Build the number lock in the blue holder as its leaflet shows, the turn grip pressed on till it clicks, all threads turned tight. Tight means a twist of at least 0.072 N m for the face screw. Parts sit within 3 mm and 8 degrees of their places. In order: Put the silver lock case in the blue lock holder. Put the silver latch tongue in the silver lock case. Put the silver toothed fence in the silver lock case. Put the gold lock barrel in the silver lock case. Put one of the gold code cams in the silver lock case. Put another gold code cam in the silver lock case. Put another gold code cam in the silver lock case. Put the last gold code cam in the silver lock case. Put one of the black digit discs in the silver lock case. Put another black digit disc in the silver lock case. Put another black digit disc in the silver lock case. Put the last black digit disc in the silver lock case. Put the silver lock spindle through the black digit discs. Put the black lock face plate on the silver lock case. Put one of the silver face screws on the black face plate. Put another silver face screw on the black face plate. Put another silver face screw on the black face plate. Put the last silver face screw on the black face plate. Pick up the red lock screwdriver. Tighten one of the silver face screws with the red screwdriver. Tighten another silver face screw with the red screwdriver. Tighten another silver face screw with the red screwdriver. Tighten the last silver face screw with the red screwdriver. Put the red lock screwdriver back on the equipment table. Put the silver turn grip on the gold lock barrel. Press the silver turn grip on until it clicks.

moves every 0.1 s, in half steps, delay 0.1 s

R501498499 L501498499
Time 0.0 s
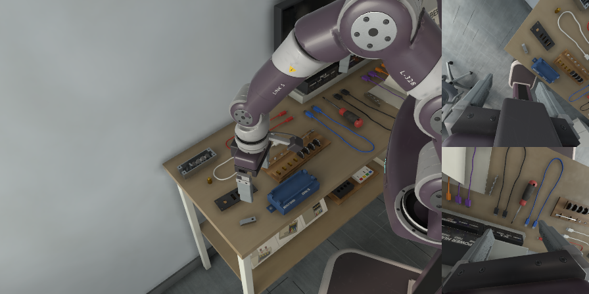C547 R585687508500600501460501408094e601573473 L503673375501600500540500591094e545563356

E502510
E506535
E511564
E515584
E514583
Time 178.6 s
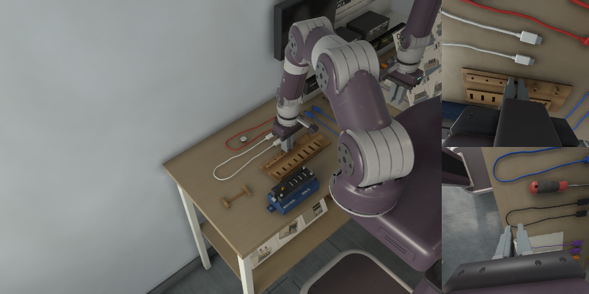C547 R621709479500600500440500580012e623584465 L531734454500600500577500563008e539613425

L499486497500500500506
L499470496
L500446494
L498428487
L489426466
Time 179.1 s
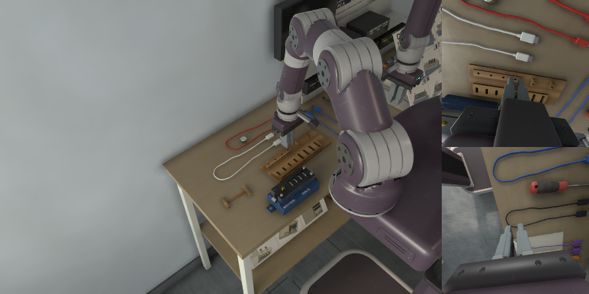C547 R621709479500600500440500580012e623584465 L531726454500600501577500563008e539608424

L479438440498502499500
L469458408498504499500
L460476384
L457490370500504500500
L455498368
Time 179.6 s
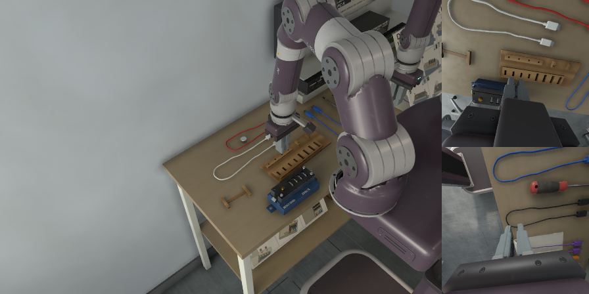C547 R621709479500600500440500580012e623584465 L524714433500600501579499562008e534591413

L458506377497502501500
L464512396497502501500
L475518426
L486522455
L495518479
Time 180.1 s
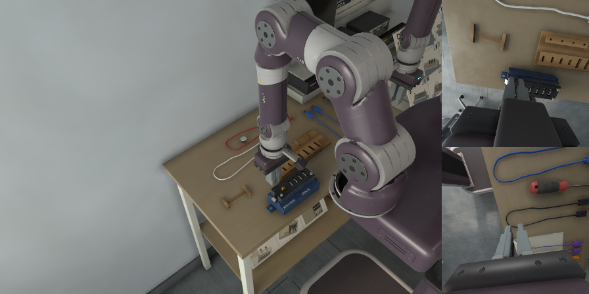C547 R620709478500600500440500580012e623584465 L516717407500600501580500560008e521589402

L498508493
hold
L501500498
hold
hold
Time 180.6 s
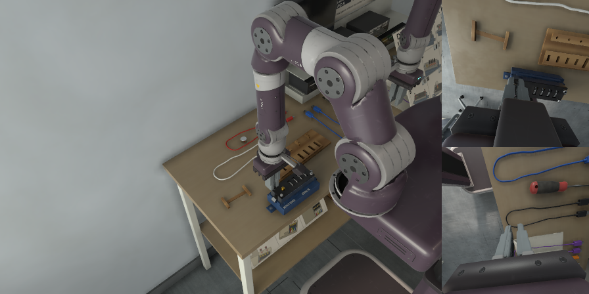C547 R621709479500600500440500580012e623584465 L515719406500600500580500560008e519592401

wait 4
L503500499
L504502499
L506504500
L504504499
L503506499
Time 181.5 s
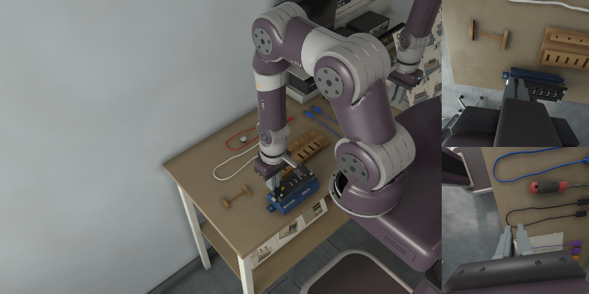C547 R620709479500600500440500580012e623584465 L516720406500600500580500560008e519592402

L501506498
L501506498
L501506498
L501506498
L501498498500500500506
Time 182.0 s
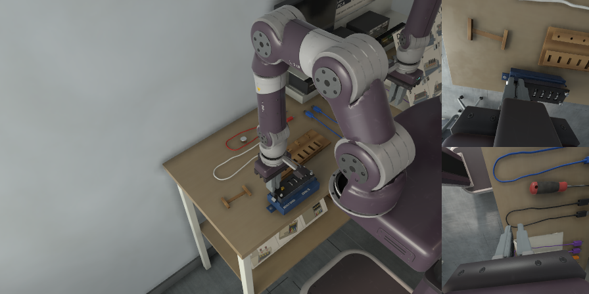C547 R620709478500600500440500580012e623584465 L516722406500600500580500560008e519594403

hold
hold
hold
hold
hold
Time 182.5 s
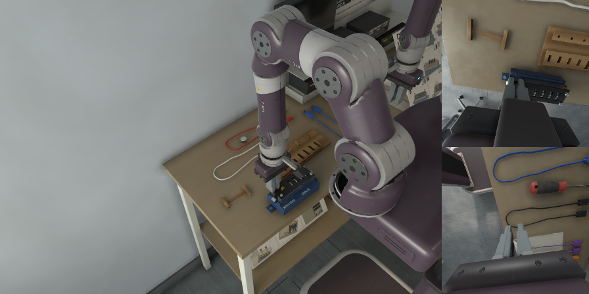C547 R620709479500600500440500580012e623584465 L516722406500600500580500560008e519594403

R495500502500494500522 L503496499500500500510
R486502510500484500500 L503494499500500500505
R472506520499470502500 L501486498
R456510529499458502500 L498474499
R442514539499444502500e479512505 L495454502e505456493
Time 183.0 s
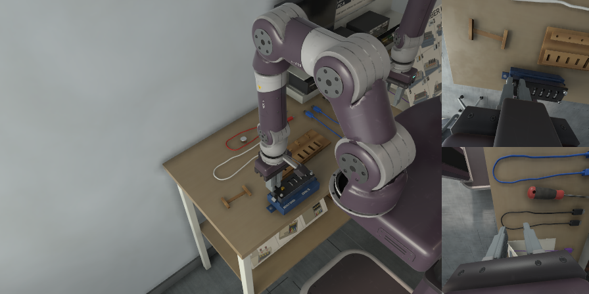C547 R616710482500600499428500569034e621585466 L516720406500600500580500560013e519593402

R435514545497434501500e481518500 L491440507e506444489
R433514546497432501500e457530521 L478448514e510456478
R439514542497436501500 L469466521
R449512535499444504500 L473482518
R458510528499448504500 L483494511
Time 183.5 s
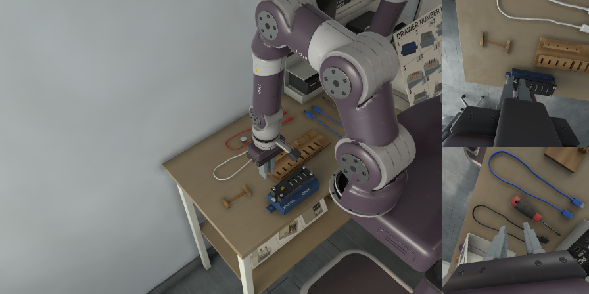C547 R599714493500600497402501518034e610592470 L511708410500600500580500560013e521583398

R464508523499444502500
R467506522499440502500 L498500499
R472506520497446501500
R477506517498456499500 L501498498
R471510522500468500500
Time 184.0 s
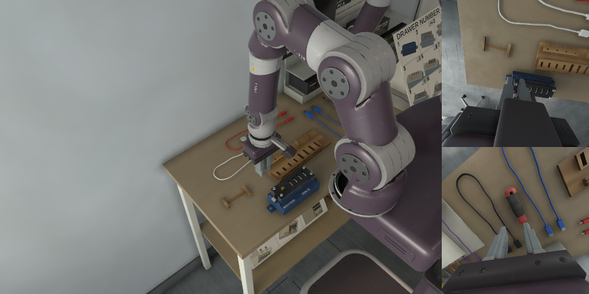C547 R590716500502600495405500469034e604598472 L509708411500600500580500560013e520583398

R464516525502480501500
R466520524500486500500
R475522517500486500500
R487516508502490501500
R497506501502496501500
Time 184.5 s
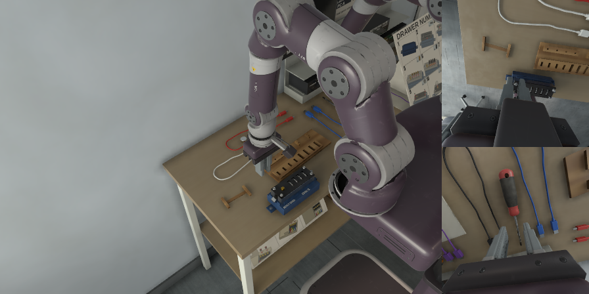C547 R582722505503600495412500452034e599606474 L509708411500600500580500560013e520583398

R501500498
hold
hold
hold
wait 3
R501508498500500500490
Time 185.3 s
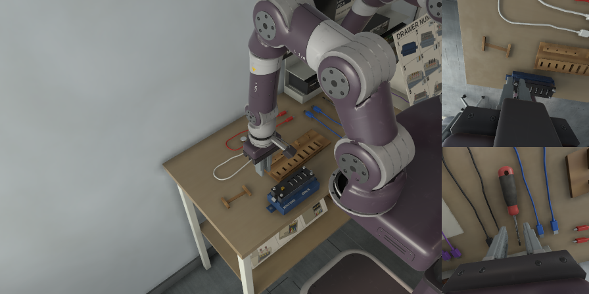C547 R582722506503600495413500451034e598607474 L509708411500600500580500560013e520583398

R501520496
R503536497
R503548499
R501548496
R501538498
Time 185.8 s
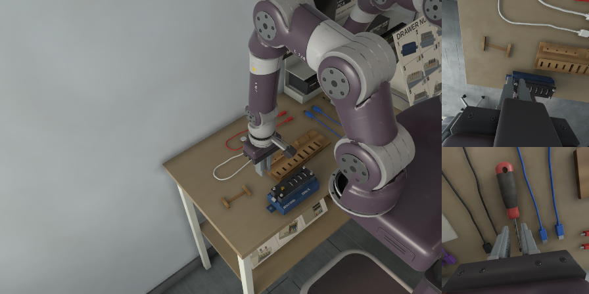C547 R582730505503600495413500451024e598614476 L509708411500600500580500560013e520583398

R501522498
R501510498
hold
hold
R501498498500500500476
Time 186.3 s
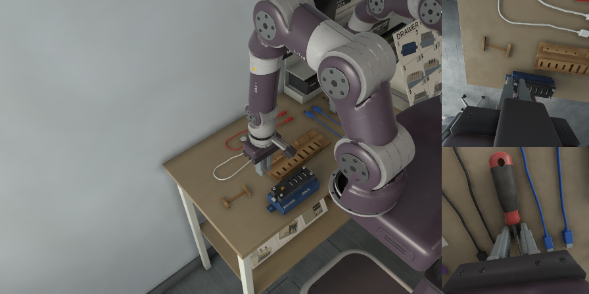C547 R582736505503600495413500451024e597619477 L509708411500600500580500560013e520583398

hold
hold
hold
hold
hold
R501486498
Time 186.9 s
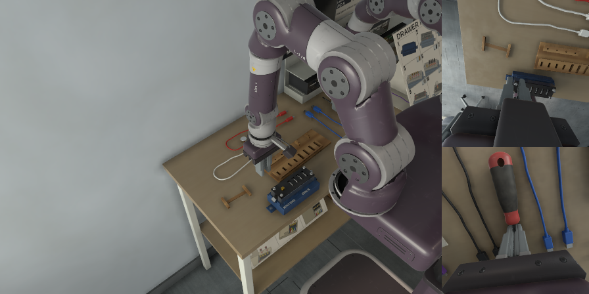C547 R582736505503600495413500451005e597619477 L509708411500600500580500560013e520583398

R501470498499502502500
R499446496494510500500
R499426491487522500500
R490408475481530500500
R480404461478534501500
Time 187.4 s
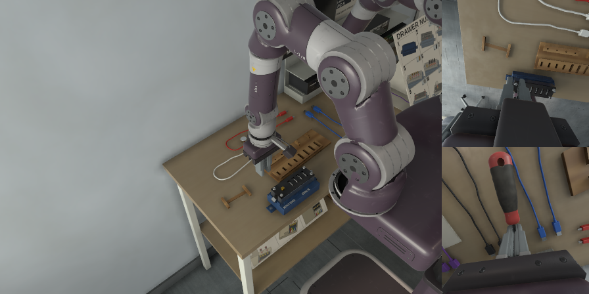C547 R582723504502599490408497461005e598611476 L509708411500600500580500560013e520583398

R476420453481530500500
R476442453482528502500 L501496498
R477460456480530503500 L501486498498500499500
R478472460479534505500 L501470496496500499500
R479476463478536507500 L503444497493500495500
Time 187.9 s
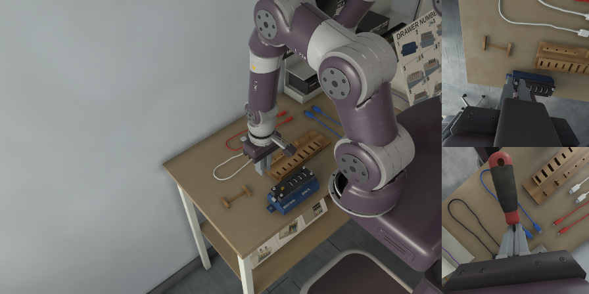C547 R576707493495596473401492489005e599597471 L509706411501600499580500560013e521582397

R478478460480536510500 L503420497493500491500
R472474454481536512500 L508394501507502486500
R465470443481534512500 L514380507526506480540
R453462422480540514500 L528390516542508477540
R441452407478548520500 L539408527549508475528
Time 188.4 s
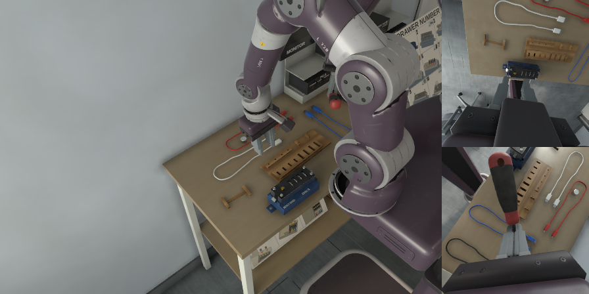C547 R568701480475589462404484523005e601593469 L512682412512599509581485557045e528566384

R434446398479554524500 L551428537550506473500
R431444400479556529500 L561442545550506471500
R440450411482550528500 L569452550550508471500e507504481
R452458426487542525500 L570458548546508472500e494504498
R465470448491530518500 L558468540536504477500e491504507
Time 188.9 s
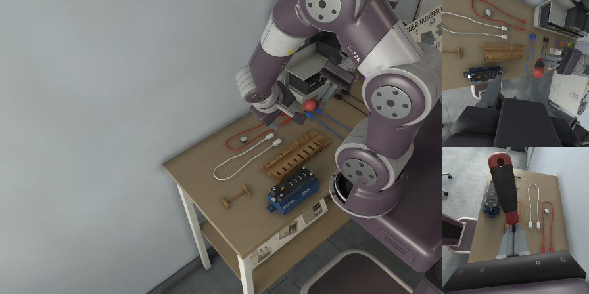C547 R552688456441574468430473566005e601582455 L527666423535581548575446537058e536561371

R478478465495520513500 L543478528527502484500e490506509
R488486479497512508500 L526488516516502491500e491504507
R495492490 L513494507508502494500e491502507
L506498502503500497500e492502504
Le497502501
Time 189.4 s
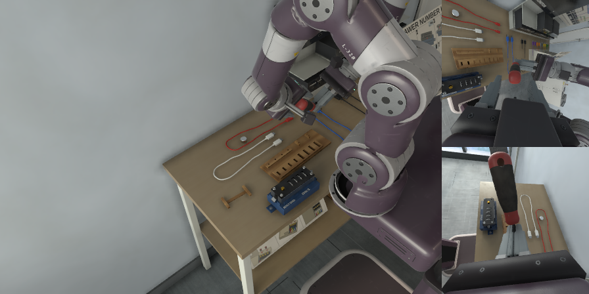C547 R547684449431568474442470576005e602580447 L534662429544568559569433526058e534561373

hold
hold
hold
hold
hold
L503498499
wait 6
L506504502
L511512510
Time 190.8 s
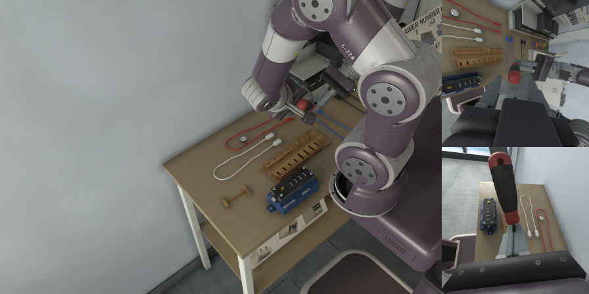C547 R547684449431568474442470576005e602580447 L535662429544568559569432526058e534561373

L516524520
L522536527
L525538532
L527536533
L523528525
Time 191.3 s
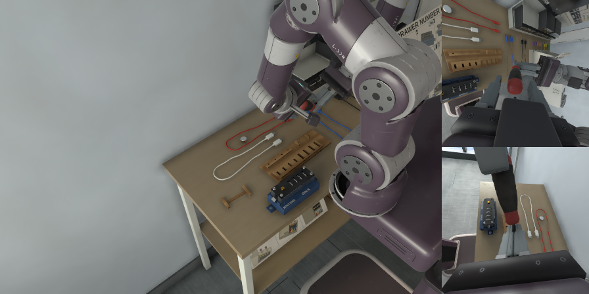C547 R547684449431568474442470576005e602580447 L539669435544568559569433526058e532566380

L519522517
L511512510
L505504504
hold
hold
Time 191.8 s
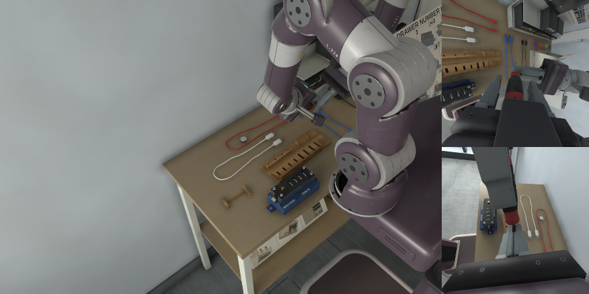C547 R547684449431568474442470576005e602580447 L543675440544568559569433526058e532570385

L501500498502500501460
L501500498502500501460
L503498499500500500462
hold
hold
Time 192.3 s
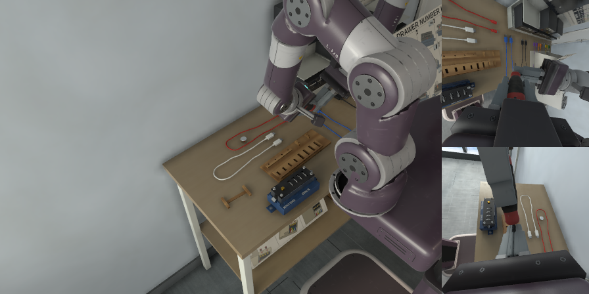C547 R547684449431568474442470576005e602580447 L543675440544568559569433526030e532571385

hold
R501500498500502500521
hold
L501498498
hold
R504494499
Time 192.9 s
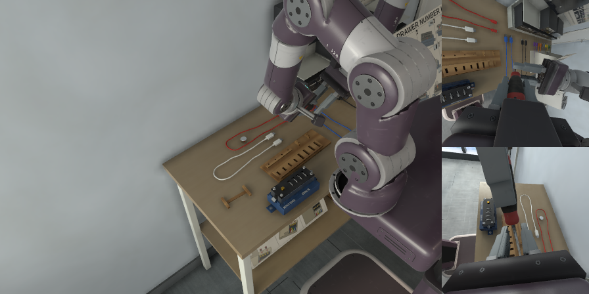C547 R547684449431568475443470576026e602580447 L543675440544568559569433526030e532571385

R512488502
R521478505
R531468509
R535472514500502500500 L499500496499500502500
R529488519500506500500 L495500490494498504500
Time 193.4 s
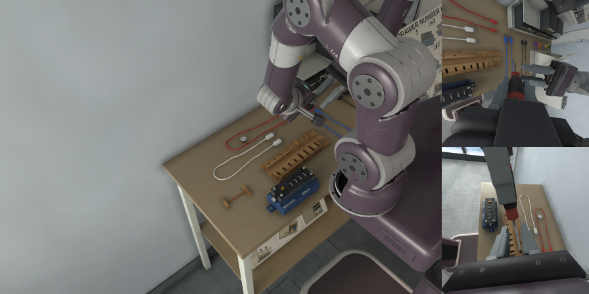C547 R552679451431568475443470577026e606576446 L543675439544568559569433526030e532571385

R530502534498516499500 L486502480488496511500
R544510556498526499500 L475506470479496518500
R562514577500536500500 L464510458468494525500
R575518594502544501500 L456514444460492530500
R574518590500544500500 L450514436455490533500
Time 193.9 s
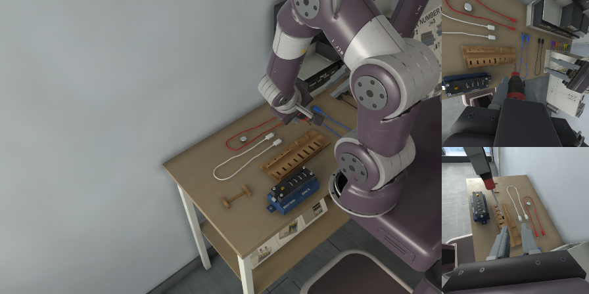C547 R564681466426567490462470587026e614576451 L536677432531583546577450540030e535566382

R560514572501536498500 L450512438453490532500
R543510551501526498500 L451510440454490528500
R527506533501518498500 L457510447460492524500
R513504517 L463508455466494520500
R505500504503504499500 L473504467476496515500
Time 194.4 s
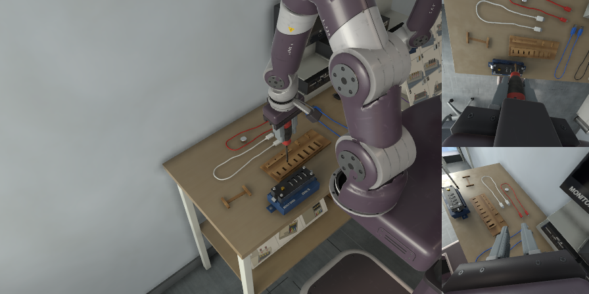C547 R576684481426567509485471594026e623580456 L524679417506599511581489558030e535558386

R503498499 L483502477483496511500
L491500484
L496498492497500503500e503502497
Le505502498
hold
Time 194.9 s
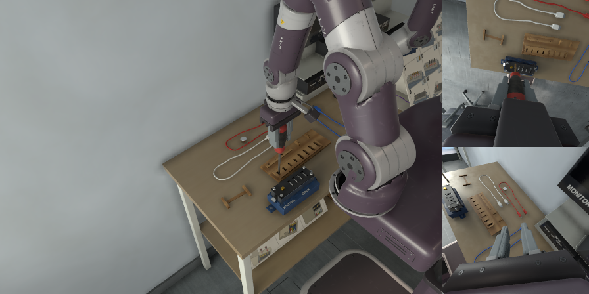C547 R577684482427567510485470594026e623580455 L521680413500600500580500560030e535558388

hold
hold
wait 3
L499498496500486500500
L501498492500468500500
L500498487500442500500
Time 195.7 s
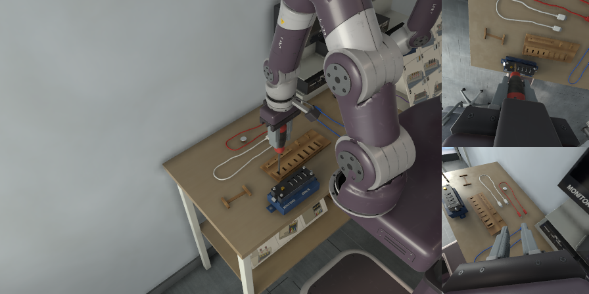C547 R577684482427567510485470594026e623580455 L521680412500600500576500566030e536559388

L500498483500420500500
L501498479500404500500
L502498477500394500500
L502498477503390499500
L502498477503390499500
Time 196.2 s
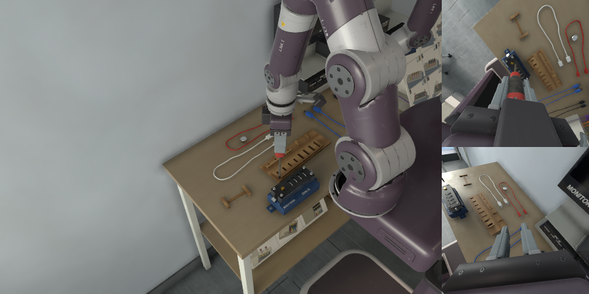C547 R577684482427567510485470594026e623580455 L521680408500600500503500600030e536558386

L502496477500390500500
L502496477500390500500
L502498482500390500500
L502498484500388500500
L503498486500390500500
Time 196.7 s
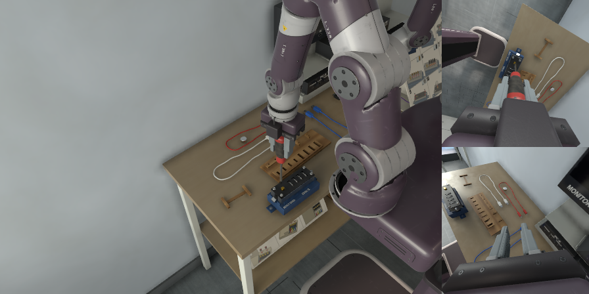C547 R577684482427567510485470594026e623580455 L521680403500600500416500555030e536557383

L502500488502394501500
L501500490502408501500
L501500490500428500500
L501510485500460500500
L502520482500486500500
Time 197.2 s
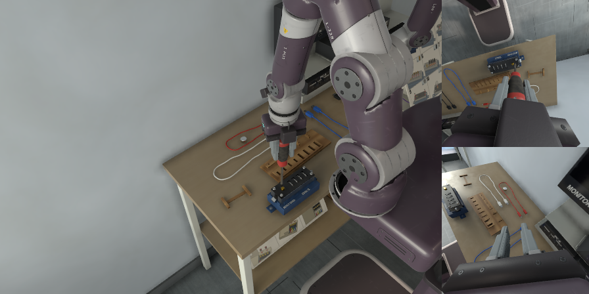C547 R577684482427567510485470594026e623580455 L521680401500600500403500477030e536557382

L501518485
L500510494
L501504496
hold
L501498498
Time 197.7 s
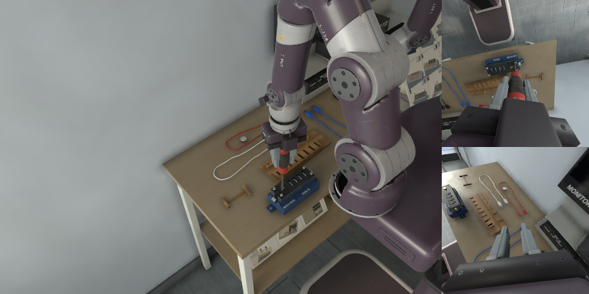C547 R576684482427567510485470594026e623580455 L522684398500600500403500474030e533559384

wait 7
L501500498
L500502500
L498502499
L499502497
Re499500502 L501504498e501506496
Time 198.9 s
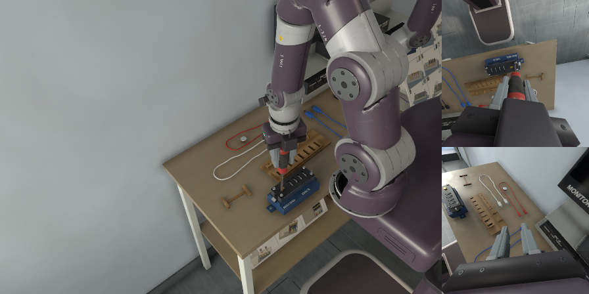C547 R577684482427567510485470594026e623580455 L521684399500600500403500474030e532559385

L501504498
L501504498
L501504496
L501506496
L501506498
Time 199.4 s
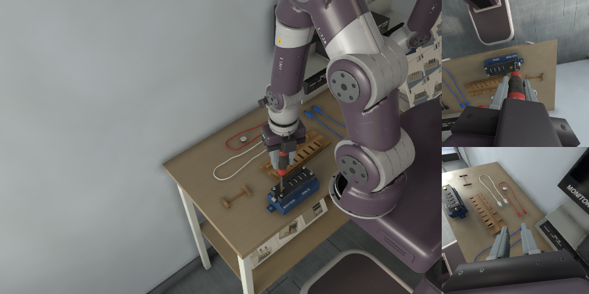C547 R577684482427567510485470594026e623580455 L521686399500600500403500474030e532561385

L501506498
L501506498
L501498498
hold
hold
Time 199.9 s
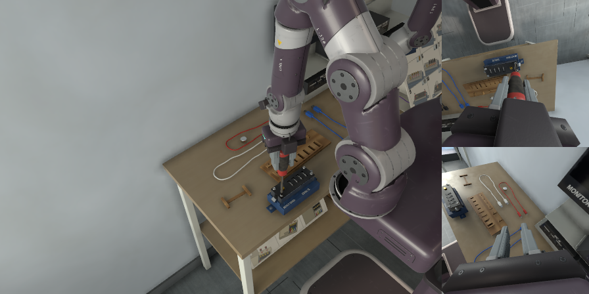C547 R577684482427567510485470594026e623580455 L521687398499600500403499474030e531561386

hold
hold
hold
L501500498500548500500
L500500500500598500500
L500500500500618500500
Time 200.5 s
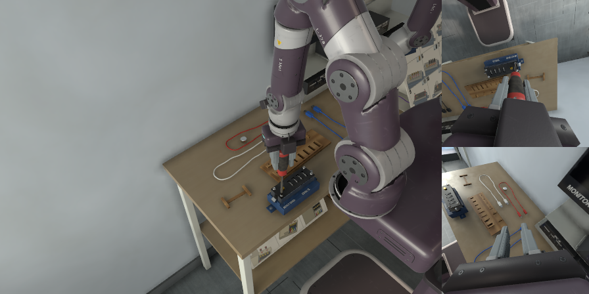C547 R577684482427567510485470594026e623580455 L521687399500600500401500487030e531561386

L501502498500620500500
L501502498500620500500
L503502499500620500500
L503500499500620500500
L501500496500618500500
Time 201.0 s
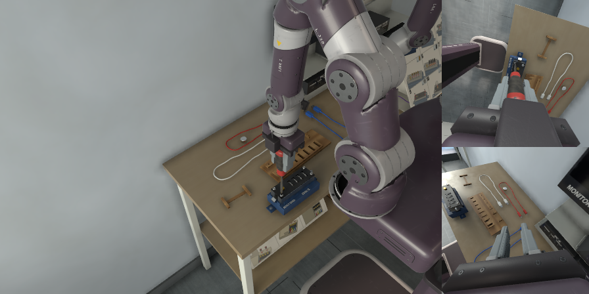C547 R577684482427567510485470594026e623580455 L521687399500600500444500583030e531561386

L501500498499618502500
L501500498497620501500
L501500498497622501500
L501500496500620500500
L499500496500620500500
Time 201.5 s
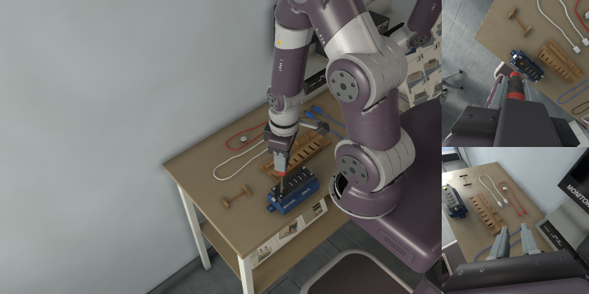C547 R577684482427567510485470594026e623580455 L522687399500600500549500587030e531561386

L499500496499620502500
L501500496499622502500
L499500497497622501500
L499500497497620501500
L499502497499618502500
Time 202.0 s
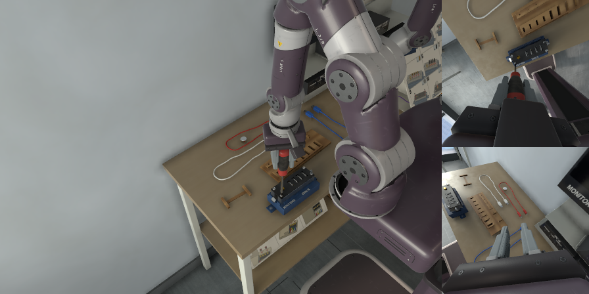C547 R577684482427567510485470594026e623580455 L522687399500600500600500494030e531561386

L499502496499620502500
L499502497500620500500
L499502497500620500500
L499500497500614500500
L499494497501572503500
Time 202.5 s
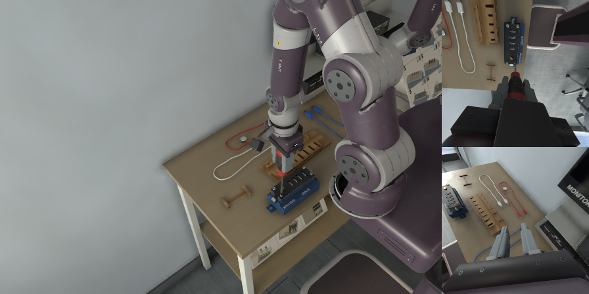C547 R577684482427567510485470594026e623580455 L521687398500600500540500408030e531561387

L501486498501518503500
L501486498500454500500
L501494498501406498500
L501498498501384498500
L501498498500380500500
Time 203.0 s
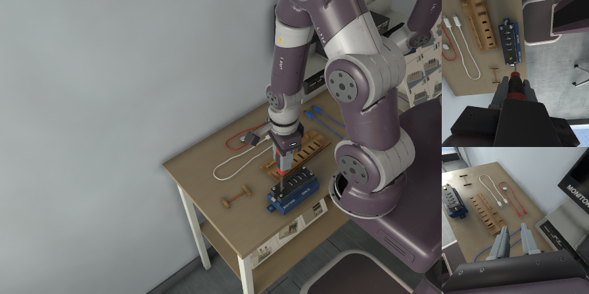C547 R577684482427567510485470594026e623580455 L521685398500600500543500410030e532560385

L503498499500380500500
L503500499500382500500
L503500499501380498500
L501498498503380499500
L501498498502380501500
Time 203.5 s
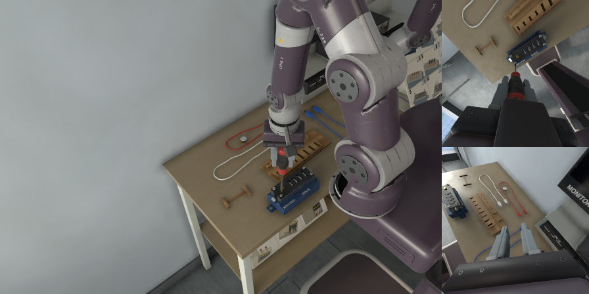C547 R577684482427567510485470594026e623580455 L522686399500600500600500498030e532560385

L501498498500380500500
L500498500501380498500
L500498500503380499500
L501498498502380501500
L501498498500380500500
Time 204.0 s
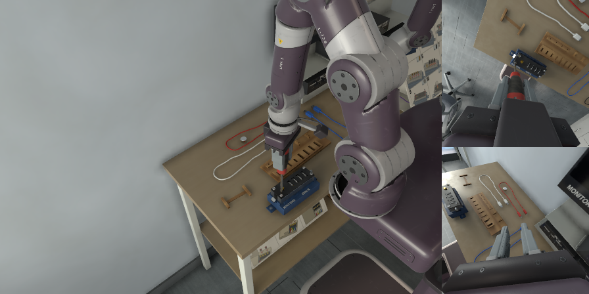C547 R577684482427567510485470594026e623580455 L521686399500600500546500589030e532560385

L501498498501382498500
L501498498503380499500
L501498498502380501500
L501498498500380500500
L501498498500380500500
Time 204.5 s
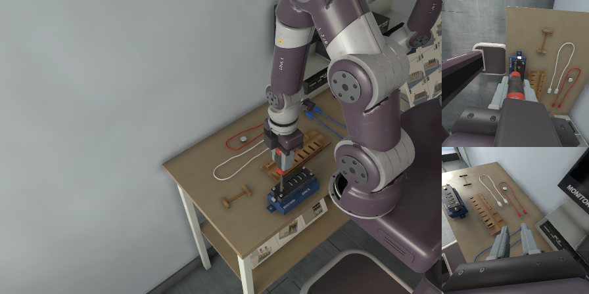C547 R577684482427567510485470594026e623580455 L521685399500600500441500581030e532560384

L499498497502380501500
L501500496502380501500
L501504496501388498500
L501508498500430500500
L501510498500474500500
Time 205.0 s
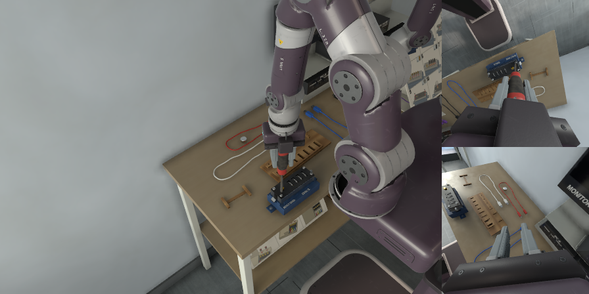C547 R577684482427567510485470594026e623580455 L521686399500600500401500485030e532561385

hold
hold
hold
L501500498500550500500
L501500498500600500500
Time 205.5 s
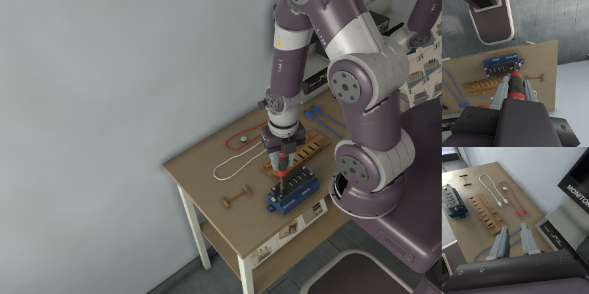C547 R577684482427567510485470594026e623580455 L521687399500600500404500473030e531562386

L501500498500620500500
L501500498499620502500
L501500498499620502500
L501500498500620500500
L501500498498620499500
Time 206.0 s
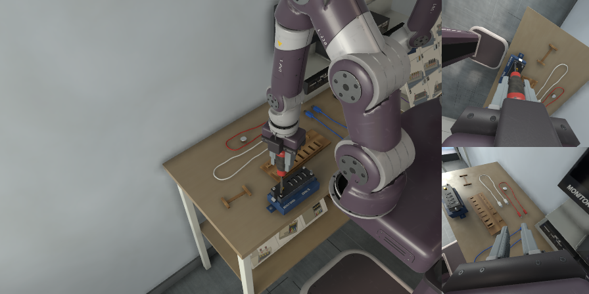C547 R577684482427567510485470594026e623580455 L521687399499600500427500569030e532562386

L501500498500620500500
L501500498499618502500
L501500498499620502500
L501500498499622502500
L501500498498620499500
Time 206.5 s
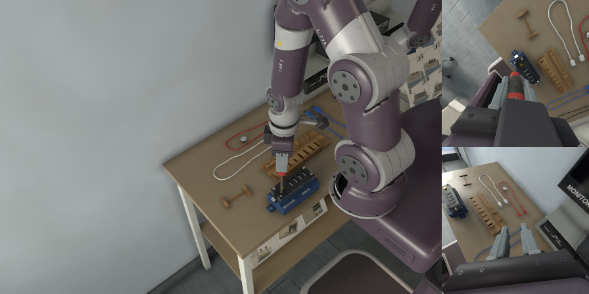C547 R577684482427567510485470594026e623580455 L521687399500600500529500596030e531562386

L501500498498620499500
L501500496499620502500
L501500496499620502500
L499500496499620502500
L499502497500622500500
